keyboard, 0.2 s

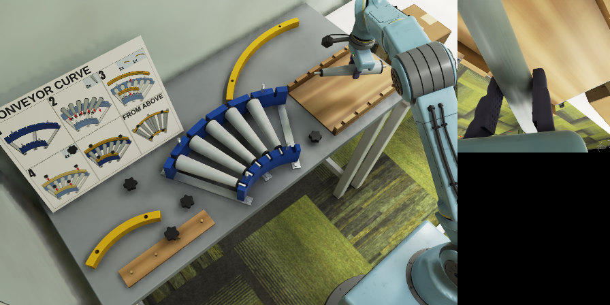R 365 892 837, 1 100 -2, -12 2 99, 33. Base. Camera 993, 0 86 52, 100 0 0

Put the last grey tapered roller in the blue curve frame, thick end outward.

> a48 r4 s33 k1 q20 j1 x32
